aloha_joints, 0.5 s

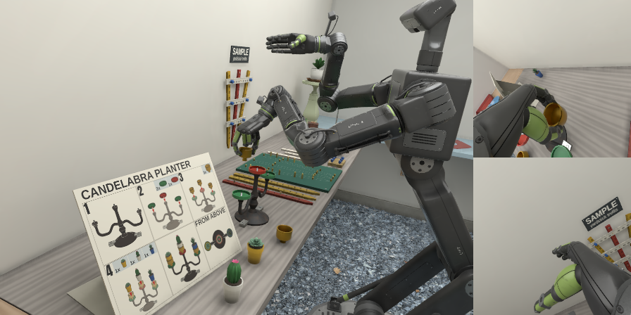R joints 67 35 -26 130 32 -89 115, 505 -124 569, 62 75 -23, 78 -61 13, 96, tips 15 -12 123, 21 106 124, 4 106 125, -13 107 122, -28 104 102. L joints 59 6 -57 85 13 -115 84, 552 56 194, -1 1 -100, -77 -64 0, 39, tips 15 -19 124, 24 -73 125, 6 -72 125, -10 -43 56, -22 -41 51. Torso joints 448. Base. Camera 296 1258 545, 22 -93 -29, -96 -26 9
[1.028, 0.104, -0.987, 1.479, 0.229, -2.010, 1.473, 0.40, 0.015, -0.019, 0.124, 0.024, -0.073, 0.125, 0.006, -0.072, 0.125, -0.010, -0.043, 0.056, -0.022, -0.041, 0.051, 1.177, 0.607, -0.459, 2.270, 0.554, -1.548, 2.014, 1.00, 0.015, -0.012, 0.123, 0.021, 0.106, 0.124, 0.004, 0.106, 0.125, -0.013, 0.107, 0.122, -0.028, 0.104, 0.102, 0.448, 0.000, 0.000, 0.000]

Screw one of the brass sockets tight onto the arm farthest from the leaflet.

[1.241, 0.287, -1.439, 1.809, 0.694, -2.024, 2.005, 0.25, 0.018, -0.045, 0.117, 0.022, -0.058, 0.122, 0.005, -0.060, 0.121, -0.010, -0.043, 0.056, -0.021, -0.041, 0.052, 1.179, 0.606, -0.459, 2.267, 0.554, -1.548, 2.013, 1.00, 0.015, -0.012, 0.123, 0.021, 0.106, 0.124, 0.004, 0.106, 0.125, -0.013, 0.107, 0.122, -0.028, 0.104, 0.102, 0.447, 0.000, 0.000, 0.000]
